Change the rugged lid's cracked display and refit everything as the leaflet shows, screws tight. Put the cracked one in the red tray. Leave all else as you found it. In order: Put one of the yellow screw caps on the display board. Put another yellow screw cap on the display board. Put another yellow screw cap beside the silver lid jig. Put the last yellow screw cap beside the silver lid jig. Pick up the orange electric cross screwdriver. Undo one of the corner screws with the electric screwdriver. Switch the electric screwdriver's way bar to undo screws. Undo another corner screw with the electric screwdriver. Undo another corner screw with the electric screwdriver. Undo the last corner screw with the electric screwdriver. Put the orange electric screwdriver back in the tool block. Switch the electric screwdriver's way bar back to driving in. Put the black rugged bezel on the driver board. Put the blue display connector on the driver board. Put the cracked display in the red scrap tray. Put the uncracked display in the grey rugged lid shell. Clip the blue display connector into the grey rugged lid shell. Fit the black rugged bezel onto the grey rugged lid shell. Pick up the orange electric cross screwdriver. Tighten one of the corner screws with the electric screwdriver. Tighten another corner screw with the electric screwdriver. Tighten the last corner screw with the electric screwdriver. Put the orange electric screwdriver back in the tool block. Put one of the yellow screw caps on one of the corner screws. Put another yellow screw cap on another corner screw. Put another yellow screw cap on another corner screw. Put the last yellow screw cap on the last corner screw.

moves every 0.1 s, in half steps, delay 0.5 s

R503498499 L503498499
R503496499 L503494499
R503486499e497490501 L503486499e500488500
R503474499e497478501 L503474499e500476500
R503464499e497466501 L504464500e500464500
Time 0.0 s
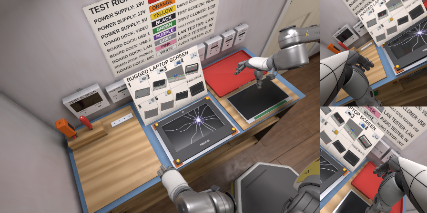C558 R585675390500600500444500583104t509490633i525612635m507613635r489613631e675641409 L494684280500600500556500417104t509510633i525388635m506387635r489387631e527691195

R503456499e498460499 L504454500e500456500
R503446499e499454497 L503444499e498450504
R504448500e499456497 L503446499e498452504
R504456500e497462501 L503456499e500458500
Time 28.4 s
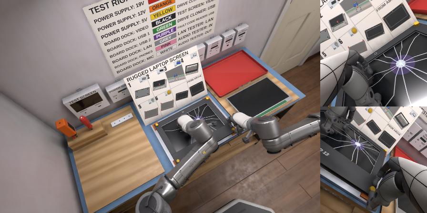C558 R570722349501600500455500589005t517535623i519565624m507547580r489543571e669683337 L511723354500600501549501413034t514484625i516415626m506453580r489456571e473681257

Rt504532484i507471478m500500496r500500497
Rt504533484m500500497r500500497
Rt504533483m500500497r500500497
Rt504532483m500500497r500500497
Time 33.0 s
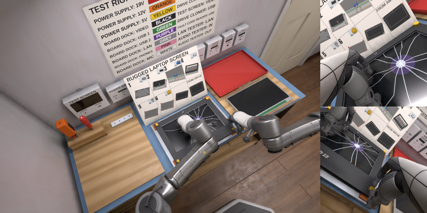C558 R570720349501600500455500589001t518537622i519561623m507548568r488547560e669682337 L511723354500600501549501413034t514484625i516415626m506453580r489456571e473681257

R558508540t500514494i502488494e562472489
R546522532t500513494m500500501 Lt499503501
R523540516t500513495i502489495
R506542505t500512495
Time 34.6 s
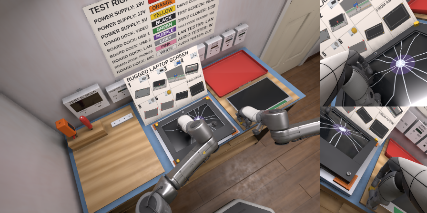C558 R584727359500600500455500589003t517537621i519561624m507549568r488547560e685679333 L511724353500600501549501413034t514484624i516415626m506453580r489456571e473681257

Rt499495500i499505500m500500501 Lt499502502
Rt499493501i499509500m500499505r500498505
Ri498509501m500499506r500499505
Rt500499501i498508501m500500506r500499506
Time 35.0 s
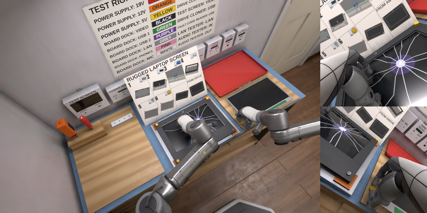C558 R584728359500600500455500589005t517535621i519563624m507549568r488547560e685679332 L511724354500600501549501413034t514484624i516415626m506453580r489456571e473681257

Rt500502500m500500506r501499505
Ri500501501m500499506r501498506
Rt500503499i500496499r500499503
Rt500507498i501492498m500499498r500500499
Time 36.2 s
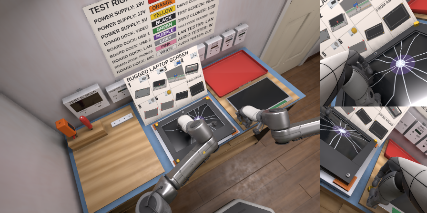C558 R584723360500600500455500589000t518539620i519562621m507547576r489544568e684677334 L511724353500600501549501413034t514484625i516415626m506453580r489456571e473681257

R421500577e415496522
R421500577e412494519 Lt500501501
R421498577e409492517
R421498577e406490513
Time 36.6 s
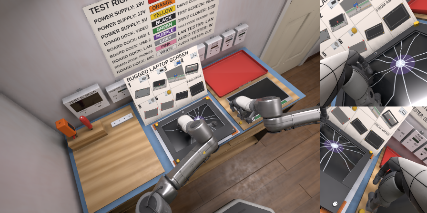C558 R572715372501600500455501589011t517532622i518571624m507547580r489544571e672673341 L511724353500600501549501413034t514484625i516415626m506453580r489456571e473681257

R434508565 Li500499501
R456528543
R480538521
R496532509
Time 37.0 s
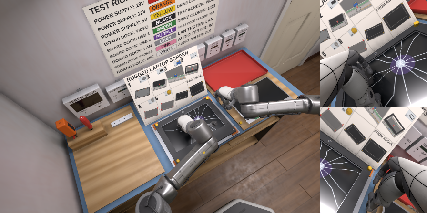C558 R555716388501600499455502589011t517532622i518571624m507547580r489544571e653671345 L511724353500600501549501413034t514484624i516415626m506453580r489456571e473681257

R501520503
hold
Lt500501502
hold
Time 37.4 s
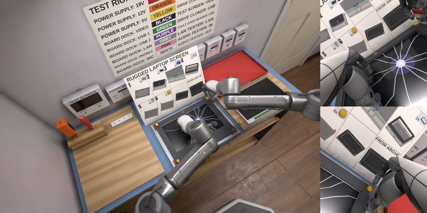C558 R545720398501600499455501589011t517532622i518571624m507547580r489544571e641671346 L511724353500600502549502413034t514484624i516415626m506453580r489456571e473681257

hold
Li500498500
R500498500t500499500
hold
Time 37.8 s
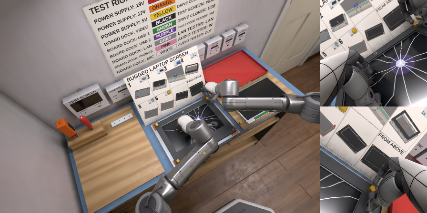C558 R545723399501600500455500589011t517532622i518571624m507547580r489544571e640673345 L511724353500600502549502413033t514484624i516415627m506453580r489456571e473681257

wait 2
Rt500503500i500496500
Rt501505500i501494500 Li500500501
hold
Rt501505500i501494500
Rt500500499i500494500
Rt500503499i500496498
Rt501514495i502486492m500500498r500500498 Li500501500
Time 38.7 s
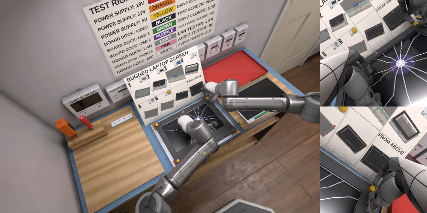C558 R545722399501600500455500589008t517533622i518567624m507547580r489544571e640673345 L511724353500600502549502413034t514484624i516414626m506453580r489456571e473681257

Rt503526489i506476483m500500496r500500497
Rt502522491i504480488r500500497
Rt502523491i504480489m500500497r500500497
Rt502524490m500500497r500500497
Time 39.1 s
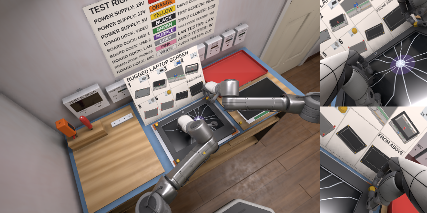C558 R545722399500600500455500589005t517534622i518564625m507547580r489544571e640673345 L511723353500600502549502413034t514484625i516414627m506453580r489456571e473681257

Rt502524489i504479488m500500497r500500497
Rt502525488i504479487m500500497r500501497 Li500501499
Rt503526487i505478486m500501497
Rt503526487r500501498
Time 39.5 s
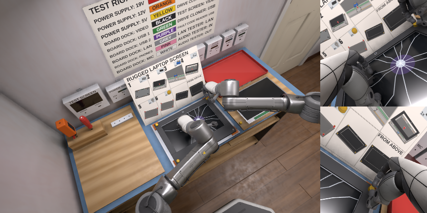C558 R545722399501600500455500589000t518537622i520561622m507547576r489544568e640672345 L511723353500600502549502413034t514484625i516414627m506453580r489456571e473681257

Rt503527487i505477486m500501498r500501498
Rt503528486i505477485 Li500499501
Rt503528485i505476484r500501499
Rt503529485
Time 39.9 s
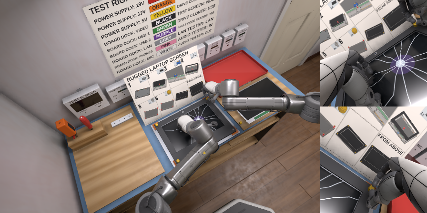C558 R545722399501600500455500589000t518537622i519561623m507547572r489544564e640672345 L511724353500600502549502413033t514483625i516415626m506453580r489456571e473681257

Rt503530484i505475483m500500499
Rt503530484r500500499 Lt500502502
Rt504531483i506474482
R498500499t504532483i506473482 Li500499500
Rt504532482i506473481
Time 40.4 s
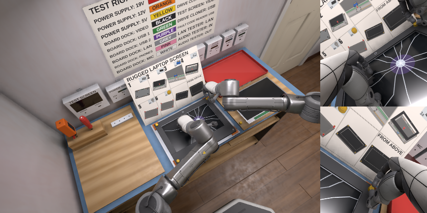C558 R545722399501600500455500589001t518537622i519561622m507548570r489546562e641672345 L511724353500600502549501413033t514483625i516415626m506453580r489456571e473681257

R498498499t504533482m500501499
Rt504533481r500501499
R498496499t504533481
Rt504533481 Lt500502501
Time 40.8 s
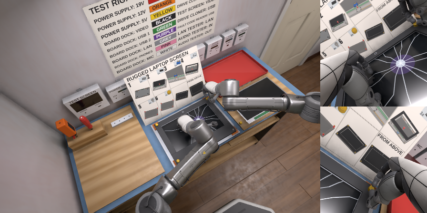C558 R545722399501600500455500589001t518537622i519561622m507548569r489546561e641672345 L511723353500600502549502413033t514483625i516415627m506453580r489456571e473681257

Rt504533481
R498494499t504533481
Rt504533481
Rt504533480
Rt504533480
Rt504533480
Rt504533480
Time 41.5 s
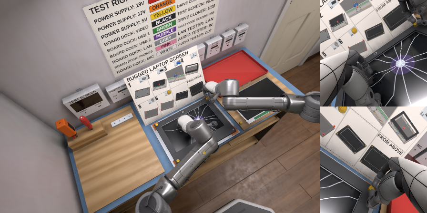C558 R545722399501600500455500589001t518538623i519561623m507549568r489547560e641672345 L511724354500600502549502413034t514484624i516414626m506453580r489456571e473681257

Rt504533480
R498494499t504533480
Rt504533480
R498492499t504533480 Lt500501502
Rt504533480
R498492499t504532480
Rt504532480i507472480
R498490499t504532480
Rt504532480
Rt504532480
R498490499t504532480
Rt504532480
Rt504532479
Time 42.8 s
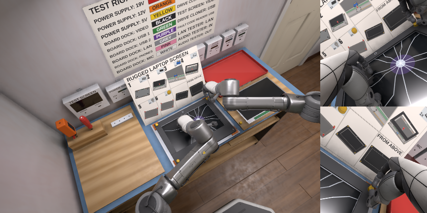C558 R545721399501600500455500589000t518538623i519561623m507549568r489547560e641672345 L511724353500600502549502413034t514484624i516414626m506453580r489456571e473681257

Rt504532479
Rt504532479
Rt504532479
Rt504532479 Li500500501
R498488499t504532479
Rt504532479
Rt504532479
Rt504532479
Rt504532479
Rt504532479 Li500500499
Rt504532479
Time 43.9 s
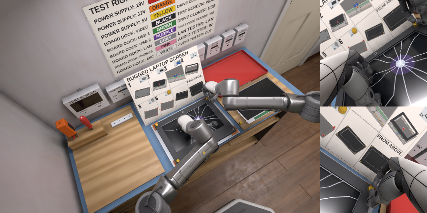C558 R545721399501600500455500589000t518539623i519561624m507549568r489547560e641672345 L511723354500600502549502413034t514484625i516415626m506453580r489456571e473681257

R498488499t504532479
Rt503532479
Rt503532479
Rt503532479
Rt503532479
Rt503532479
Rt503532479
R498486499t503532479
Rt503532479
Rt503532479 Lt500501502
Rt503532479
Rt503532479
Rt503532479
Rt503532479
R498486499t503532479
Rt503532479
Rt503532479
Rt503532478
Rt503532478
Rt503532478
R498490499t503532478
R498498499t503532478
R498500499t503532478
R498500499t503532479
Rt503532479
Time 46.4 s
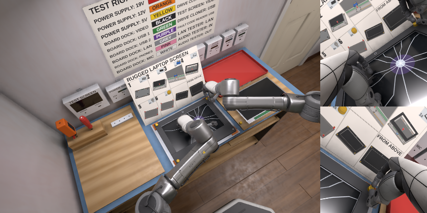C558 R545721399501600500455500589000t518539623i519561624m507549568r489547560e641672345 L511723354500600501549501413034t514484625i516415626m506453580r489456571e473681257

Rt503532479
Rt503532479 Lt499502502
Rt501518491i503484491
Rt500501500i500499500
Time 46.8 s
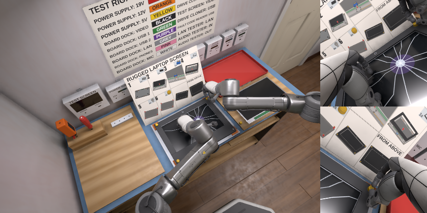C558 R545721399501600500455500589000t518539623i519561624m507549568r489547560e641672345 L511723353500600501549501413033t514483625i516415626m506453580r489456571e473681257

Rt500499500i499501500
Lt499503501
Rt500499500i499502500
Rt500499500i499502500
Rt499495500i499505500m500500501r500500501
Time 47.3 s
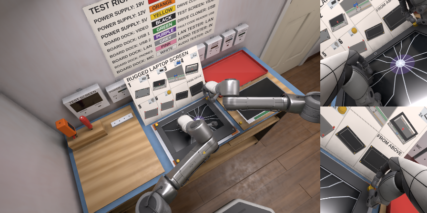C558 R545721399500600501455500589001t518538623i522561624m507549568r489547560e641672345 L511723353500600501549501413033t514483625i516415626m506453580r489456571e473681257

Rt499492499i499508500m500499505r500498505
Rm500499506r500499505 Li500500501
Rt500498499m499500506r500499506
Rt500501500m499500506r500499506
Ri500500499m500499505
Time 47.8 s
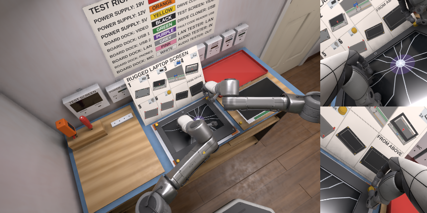C558 R545721399500600500455500589004t517537623i519563624m507549568r489547560e640672345 L511724353500600501549501413034t514484624i516415626m506453580r489456571e473681257

Rm500500502r500499503 Lt500502502i500499500
Ri500499500m500500502r500499502
Rm500500502
hold
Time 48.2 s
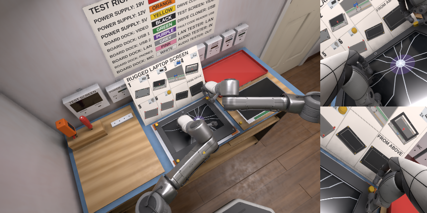C558 R545721399501600500455500589014t516530622i518571624m507548575r489545567e640672345 L511724354500600502549502413034t514484624i516415626m506453580r489456571e473681257

R501502498
R501506498
R500506500
hold
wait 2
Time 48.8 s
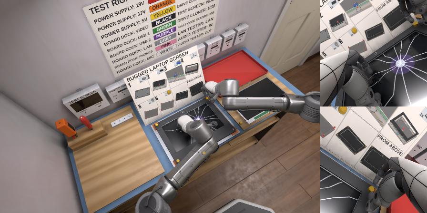C558 R545721399501600500455500589012t516531622i518571624m507547580r489543571e641672345 L511724353500600502549502413034t514484624i516414626m506453580r489456571e473681257

R499498497
hold
R498498499
hold
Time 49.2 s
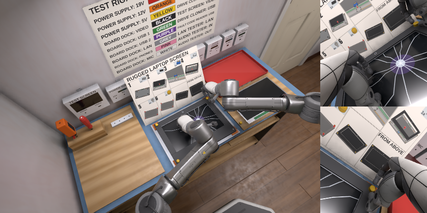C558 R545722399501600500455500589012t516531622i518570624m507547580r489543571e640673345 L511724353500600502549502413034t514484624i516415626m506453580r489456571e473681257

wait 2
Rt500504500i500496500
Rt501505500i501495500 Li500499501
Rt501505500i501494500
Rt501505500i501494500
Rt500500499i500494500
Rt500504499i500495498 Lt499503501
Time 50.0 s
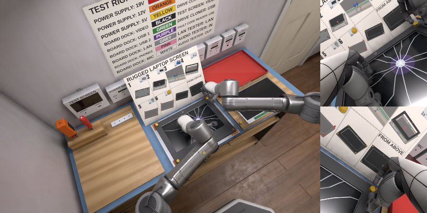C558 R545722399501600500455500589012t516531622i518570624m507547580r489543571e640673345 L511724353500600502549502413034t514484624i516414626m506453580r489456571e473681257

Rt501506498i501495496m500500498r500500498 Li500499500
Rt501506498
Rt500506498i501494497m500500498r500500498
Rt500506499m500500498
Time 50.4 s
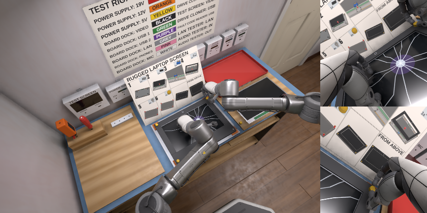C558 R545722399501600500455500589005t517535623i519565625m507547580r489543571e640673345 L511723353500600502549502413033t514483625i516415627m506453580r489456571e473681257

Rt501507498i501494498r500501498
Rt501508498
Rt501508497i501493497m500500499
hold
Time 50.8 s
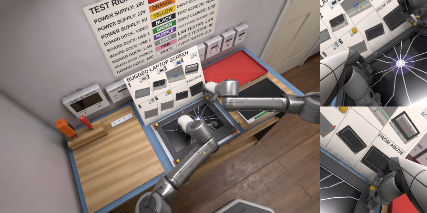C558 R545722399501600500455500589002t517537622i519563623m507547577r489544569e640673345 L511724353500600502549502413034t514484624i516415626m506453580r489456571e473681257

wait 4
Rt500504499i500497499
Rt500501500i500499500
Rt500499500i500501500 Li500498500
hold
R501498498t500499500i500501500
Rt500499500i500501500
Rt499496500i499505500
Li500500501
Ri499504500m500500501r500500501
Rm500500502r500499502
Ri500501500m500500502r500499503
Rm500500502
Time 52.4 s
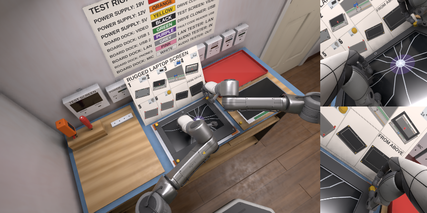C558 R545722399501600500455500589006t517534622i519565623m507547576r489544568e640673345 L511724353500600502549502413034t514484624i516414626m506453580r489456571e473681257

Rm500500502 Lt500502502
Rr500500501
hold
Rm500500501
